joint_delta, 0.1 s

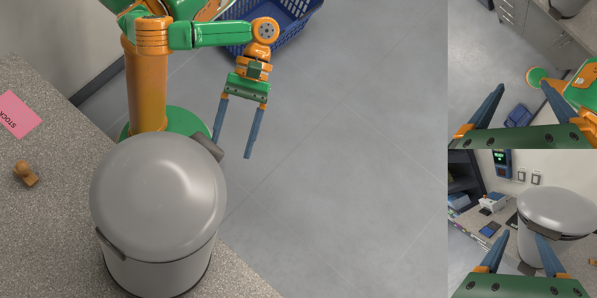R joints 145 26 -122 91 -99 109 106, 431 -285 360, 40 -76 -52, -90 -44 -4, 55. L joints 160 36 -131 66 -32 107 -20, 336 190 368, 10 -27 -96, -72 -68 12, 80. Torso joints 857. Camera 694 -752 1472, -22 37 -90, 74 67 10

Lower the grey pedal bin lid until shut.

R494493500498504505509500 L501501500502500500501500
